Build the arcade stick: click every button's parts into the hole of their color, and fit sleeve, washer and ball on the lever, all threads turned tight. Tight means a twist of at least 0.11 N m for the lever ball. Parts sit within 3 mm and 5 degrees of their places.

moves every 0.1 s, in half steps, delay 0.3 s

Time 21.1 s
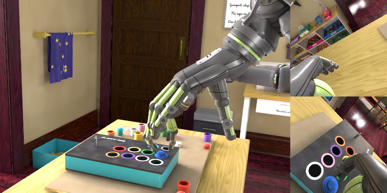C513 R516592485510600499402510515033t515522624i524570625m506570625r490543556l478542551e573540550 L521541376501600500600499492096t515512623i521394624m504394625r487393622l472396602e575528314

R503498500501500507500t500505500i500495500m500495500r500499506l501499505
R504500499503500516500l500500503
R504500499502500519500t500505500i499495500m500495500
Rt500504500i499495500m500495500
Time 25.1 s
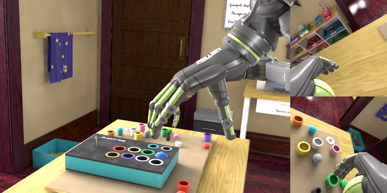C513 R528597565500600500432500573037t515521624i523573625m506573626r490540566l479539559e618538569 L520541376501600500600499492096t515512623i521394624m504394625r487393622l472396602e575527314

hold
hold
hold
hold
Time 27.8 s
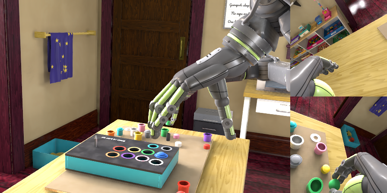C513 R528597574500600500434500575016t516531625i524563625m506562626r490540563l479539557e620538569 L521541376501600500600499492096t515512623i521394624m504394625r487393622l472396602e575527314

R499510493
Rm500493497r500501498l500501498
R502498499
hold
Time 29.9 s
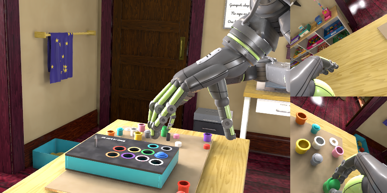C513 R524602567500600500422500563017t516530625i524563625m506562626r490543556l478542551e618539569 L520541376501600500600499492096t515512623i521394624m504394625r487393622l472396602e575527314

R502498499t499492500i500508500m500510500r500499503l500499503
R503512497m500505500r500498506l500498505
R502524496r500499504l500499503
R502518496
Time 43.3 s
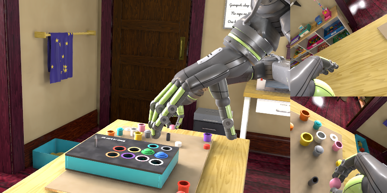C513 R530599565500600500421500561016t515533624i524564625m506564625r490540562l479539557e624538570 L521541376501600500600499492096t515512623i521394624m504394625r487393622l472396602e575527314

R427502534501496502500e430506485
R437504531501496502500t501514496r499501498l500501498
R454508523501496502500
R470506514
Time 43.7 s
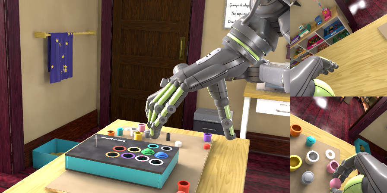C513 R512597574501600499419501558016t515533624i523564625m506563625r491540559l479539554e609541568 L520541376501600500600499492096t515512623i521394624m504394625r487393622l472396602e575528314

R487502506r500501499l500501499
R498500501
hold
hold
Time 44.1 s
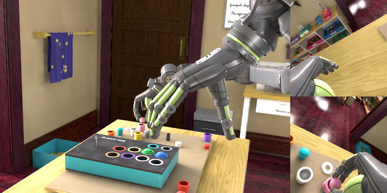C513 R501599579501600500417501556016t515533624i523564625m506563625r490541557l479540552e599543565 L520541376501600500600499492096t515512623i521394624m504394625r487393622l472396602e575527314

R504502499
R506508498
R504510499
R503508500
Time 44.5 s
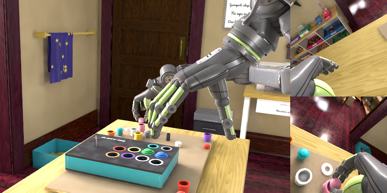C513 R501599579500600500417500556016t515533624i523564625m506563625r490542556l478541551e598543565 L521541376501600500600499492096t515512623i521394624m504394625r487393622l472396602e575527314

R502504499
R503502497
hold
R502498499
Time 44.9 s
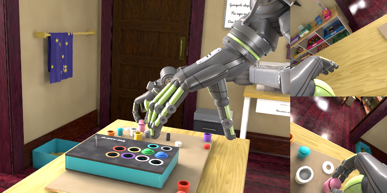C513 R501601579500600500417500556016t515533624i523564625m506563625r490542556l478541551e598543565 L520541376501600500600499492096t515512623i521394624m504394625r487393622l472396602e575527314

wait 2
R502496499t501510497i499494498m500495498r500501500l500501500
R502494499t500503499i500498499m500498499l500501500
R502490499t500499500i500501500m500501500r500499500l500499500
R502488499t500497500i500503500m500503500r500499500l500499500
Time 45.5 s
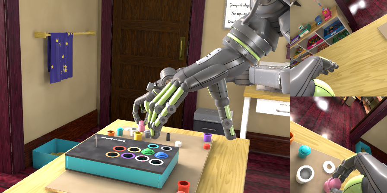C513 R501602579500600500417500556016t515533624i523564625m506563625r490542556l478541551e598544565 L520541376501600500600499492096t515512623i521394624m504394625r487393622l472396602e575527314

Rt500496500i500505500m500505500
R502498499t501488500i500511500m500511500r500500503l500500503
R502512499t501490500i500507500m500508500r500499504l501499503
R501524502r500499507l501499506
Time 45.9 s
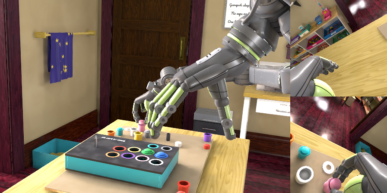C513 R501601579500600500417500556020t514530624i524565625m506565625r490542556l478541551e598543565 L520541376501600500600499492096t515512623i521394624m504394625r487393622l472396602e575527314

R503518500t500499500m501500500
R502506499r500500504l501499504
Rl500500502
Rr500500502
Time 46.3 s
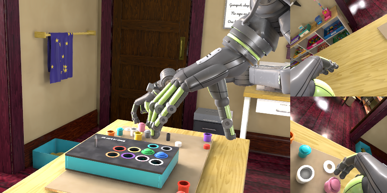C513 R501604580500600500417500556039t515520624i524574625m506574625r490540561l478540555e598544565 L521541376501600500600499492096t515512623i521394624m504394625r487393622l472396602e575527314

Rt500505500i500495500m500496500l500500501
hold
R502500499t500505500i500495500m500496500
Rt500504500i500495500m500496500
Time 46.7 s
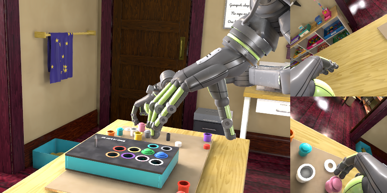C513 R501605580500600500417500556038t515520624i524574625m507574625r490540565l478539559e598545564 L521541376501600500600499492096t515512623i521394624m504394625r487393622l472396602e575527314

Rt500499500i500498500m500496500
Rt500503499m500499500
Rt501510498i499497499m500498499r500500498l500500498
R502494499t501516496i499495498m499496498r500500497l501500497
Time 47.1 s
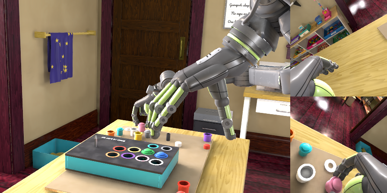C513 R501605580500600500417500556029t515524625i524568626m507569625r490540566l479539560e598545564 L521541376501600500600499492096t515512623i521394624m504394625r487393622l472396602e575527314

R502488499i499494498m499495498
R502470499t501514497i499492499m500493498r500500497l501501497
R502452490500498500500r500500497
R502444459500494500500i499492498r500500497l500500498
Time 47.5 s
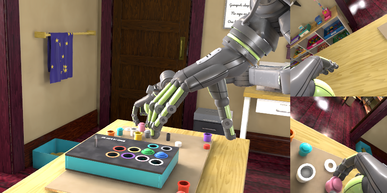C513 R501605580500600500417500556027t515527624i523568625m506569625r490540563l479539557e598545564 L520541376501600500600499492096t515512623i521394624m504394625r487393622l472396602e575527314

R504446424500490500500r500500497l500500498
R502452402500488500500
R503460397500486500500r500501497l500501498e494484499
R503468394500486500500
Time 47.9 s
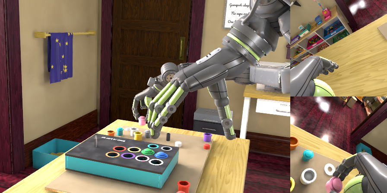C513 R501596574500600500416500554027t515526624i524568625m506568625r490540560l479540555e599543565 L521541376501600500600499492096t515512623i521394624m504394625r487393622l472396602e575527314

R504472395500486500500
R503476394499486498500r499501499l500501499
R503478394499488498500
R503482394502488499500
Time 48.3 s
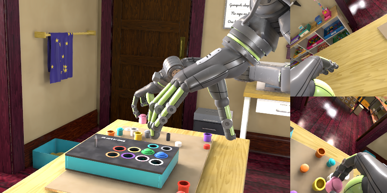C513 R501588552499600500411499545027t515526624i524567625m506568625r491541557l479541552e598540565 L520541376501600500600499492096t515512623i521394624m504394625r487393622l472396602e575528314

R502486392502486499500r500502499
R502488392500486500500
R503492394500488500500e451498473
R503496394499488498500e448494468
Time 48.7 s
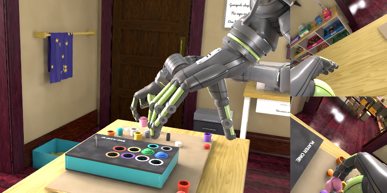C513 R502584529500600501407500537026t515526624i524567625m506568625r490542556l478542551e592540562 L520541376501600500600499492096t515512623i521394624m504394625r487393622l472396602e575528314

R503500391499486498500
R505506392500486500500
R503510397500488500500
R502516405500488500500
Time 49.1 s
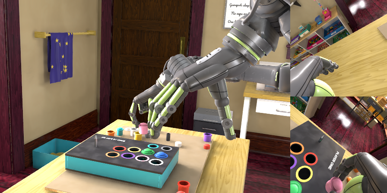C513 R502583506500600500404500528026t515526624i524567625m506568625r490543556l478542551e581539556 L520541376501600500600499492096t515512623i521394624m504394625r487393622l472396602e575527314

R502518418498490501500e458506459
R503516441498492501500
R502512462
R502506483500498500500
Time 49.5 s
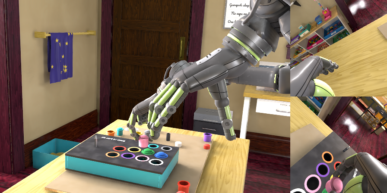C513 R502586484500600500402500518026t515526624i524567625m506568625r490543556l478542551e569542547 L520541376501600500600499492096t515512623i521394624m504394625r487393622l472396602e575527314

hold
hold
hold
hold
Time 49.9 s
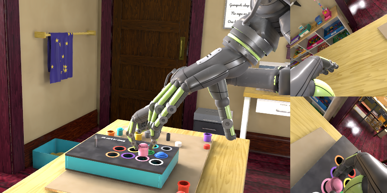C513 R502588477500600500401500516026t515526624i524567625m506568625r490543556l478542551e565542541 L520541376501600500600499492096t515512623i521394624m504394625r487393622l472396602e575528314

hold
R503498503
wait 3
R500504500
R498512501
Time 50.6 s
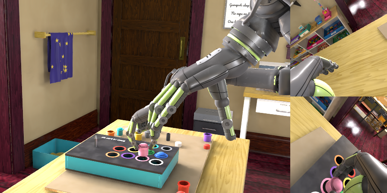C513 R502588477500600500401500515026t515526624i524567625m506568625r490543556l478542551e565543542 L520541376501600500600499492096t515512623i521394624m504394625r487393622l472396602e575528314

R500520500
R501524502
R501520502
R501514502
R503506500
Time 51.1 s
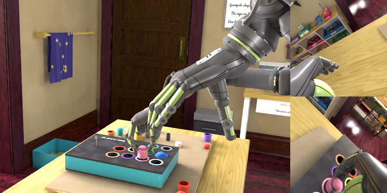C513 R502591477500600500401500515026t515526624i524567625m506568625r490543556l478542551e565544541 L520541376501600500600499492096t515512623i521394624m504394625r487393622l472396602e575528314

hold
hold
hold
Rt501507498i500497499m500497499
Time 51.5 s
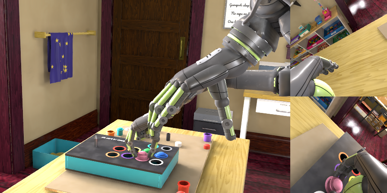C513 R502595477500600500401500515026t515526624i524567625m506568625r490543556l478542551e565546541 L520541376501600500600499492096t515512623i521394624m504394625r487393622l472396602e575528314

R501494502t499500500i500499500m500499500
R501486502t500498500i500502500m500502500
R501478502t500498500i500503500m500503500
R503484500
hold
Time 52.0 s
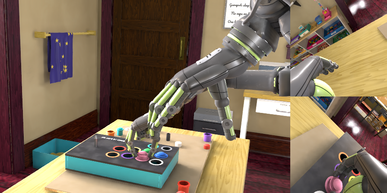C513 R502594477500600500401500515029t515525625i524568625m506569625r490543556l478542551e565546541 L520541376501600500600499492096t515512623i521394624m504394625r487393622l472396602e575528314

R503498500t500499500m500499500r500499502l500499503
Rm500499500r500498506
Rt500506500i500496500m500495500r500497510l501498508
R501500502t500505500
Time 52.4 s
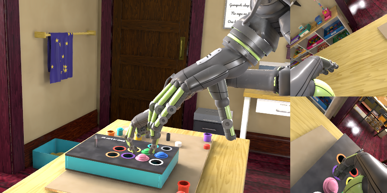C513 R502592477500600500401500515033t515523624i524570625m506571625r490543556l478542551e565545541 L520541376501600500600499492096t515512623i521394624m504394625r487393622l472396602e575528314

Rt500505500i500496500m500495500
R501500502t500505500i500496500m500495500
Ri500496500m500495500
Rt500504500i500496500m500495500
